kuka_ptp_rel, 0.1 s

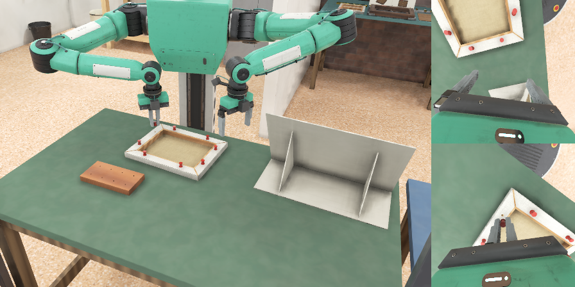R joints 81 33 -101 131 -106 83 -106, 371 -87 66, 0 1 -100, -44 90 1, 12. L joints 111 50 -119 120 -85 72 -67, 494 234 148, 0 0 -100, -73 68 0, 110. Torso joints 641. Base. Camera 1605 290 784, -84 -9 -54, -13 99 3

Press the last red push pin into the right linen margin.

R: PTP_REL {A1 -0.14, A2 -0.12, A3 -0.13, A4 -0.12, A5 -0.15, A6 -0.02, A7 0.02}
R: GRIP(0.0)
